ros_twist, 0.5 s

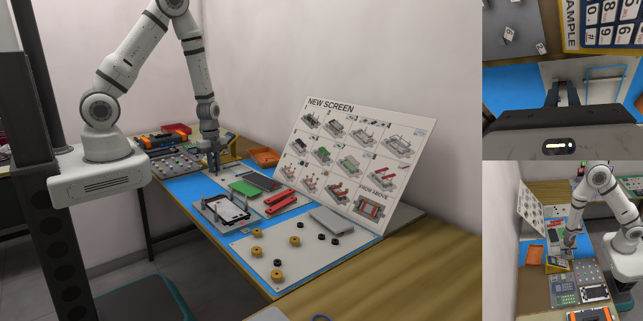R 412 -75 839, -1 -11 -99, 100 -2 0, 16. Base. Camera -90 -1068 1305, 49 79 -37, 84 -54 -3

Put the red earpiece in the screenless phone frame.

twist: {linear: {x: -0.043, y: -0.126, z: 0.080}, angular: {x: -0.02, y: -0.01, z: 0.00}}
gripper: {position: 0.010}
cmd_vel: {linear: {x: 0.000, y: 0.000}, angular: {z: 0.000}}
